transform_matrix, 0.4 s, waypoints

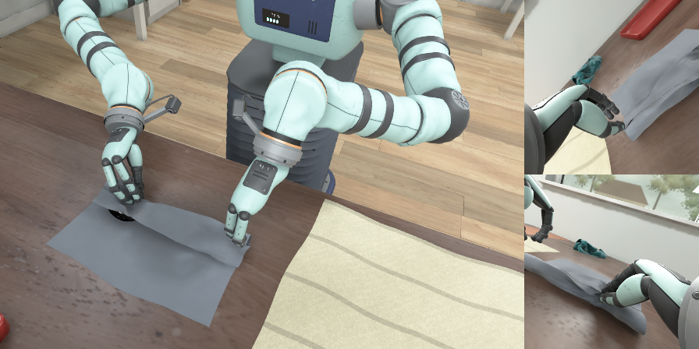R 678 -71 32, 37 52 -77, 90 1 44, 0, tips 13 30 106, 17 41 105, 3 41 106. L 687 118 66, 0 -7 -100, -100 1 0, 14, tips 13 -26 105, 18 -53 106, 4 -53 105. Base. Camera 1020 236 519, -69 -20 -70, -37 93 9
right matrix: -0.232 0.899 0.371 0.678 0.854 0.005 0.520 -0.071 0.466 0.438 -0.769 0.032; gripper: 0.000; thumb: 0.013 0.030 0.106; index: 0.017 0.041 0.105; middle: 0.003 0.041 0.106
left matrix: -0.007 -1.000 -0.002 0.687 -0.998 0.007 -0.068 0.118 0.068 0.002 -0.998 0.066; gripper: 0.014; thumb: 0.013 -0.026 0.105; index: 0.018 -0.053 0.106; middle: 0.004 -0.053 0.105
base: 0.000 0.000 0.000

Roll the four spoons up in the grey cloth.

right matrix: -0.146 0.943 0.298 0.664 0.907 0.007 0.422 -0.072 0.396 0.332 -0.856 0.036; thumb: 0.014 0.045 0.101; index: 0.016 0.033 0.102; middle: 0.004 0.036 0.104
left matrix: 0.002 -1.000 0.002 0.687 -0.998 -0.002 -0.070 0.117 0.070 -0.002 -0.998 0.067; thumb: 0.013 -0.027 0.104
